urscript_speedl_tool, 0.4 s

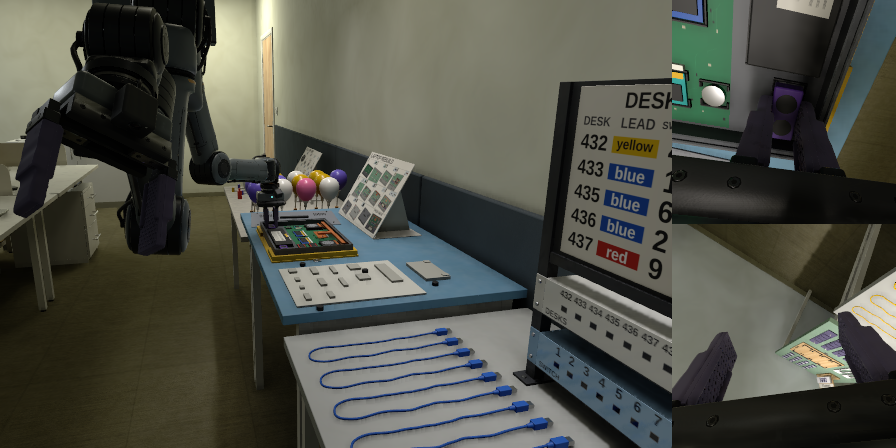R -198 101 398, 8 74 -67, 61 49 62, 94. L -233 453 1748, 1 100 1, -96 1 -27, 23. Base. Camera 490, 0 25 97, 100 -1 0

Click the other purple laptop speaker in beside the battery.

speedl(in_tool([0.000, 0.000, 0.000, 0.00, 0.00, 0.00]), a=5) # right
rq_move(0) # right
speedl(in_tool([0.001, 0.002, 0.019, 0.00, 0.00, 0.00]), a=5) # left
rq_move(220) # left
set_base([0.000, 0.000, 0.000])
